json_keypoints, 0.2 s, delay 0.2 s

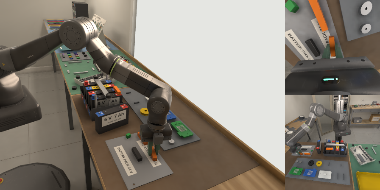R 420 -626 867, 0 0 -100, 87 -49 0, 15. Base. Camera -27 -1010 1433, 60 64 -48, 75 -66 8
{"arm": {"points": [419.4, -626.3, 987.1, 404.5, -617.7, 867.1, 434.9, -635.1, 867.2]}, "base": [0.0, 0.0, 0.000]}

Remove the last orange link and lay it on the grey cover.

{"arm": {"points": [420.0, -625.3, 986.9, 397.7, -612.5, 866.9, 442.9, -638.2, 867.0]}}
